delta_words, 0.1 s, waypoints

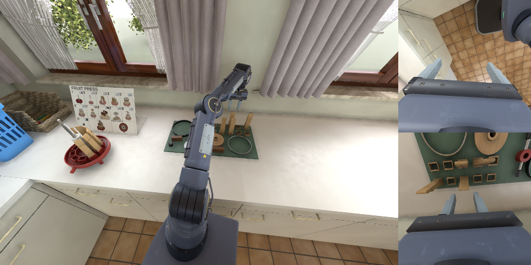R 215 491 684, 0 100 0, -100 0 10, 42. L -505 278 -106, 1 100 0, 86 -1 -51, 110. Base. Head -74 46. Camera 663, 0 72 69, 100 0 0

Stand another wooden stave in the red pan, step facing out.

R down 13 near 1 L right 0 tipaway 0 B500500500 E505500
